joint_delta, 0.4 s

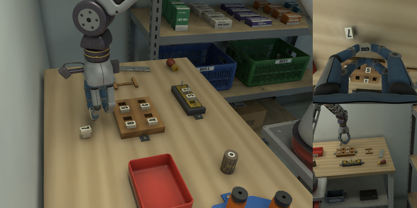R joints 25 37 96 0 47 57, 841 -254 853, 1 0 -100, 13 -99 0, 21, tips 18 -17 147, 18 19 147, -18 6 142, -18 -7 142. Torso joints 333. Base. Camera 913 366 1299, -29 -77 -57, -95 31 6

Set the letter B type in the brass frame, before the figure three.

R521407569500528649485t500513495i500480492m500496499r500504499 B500500500
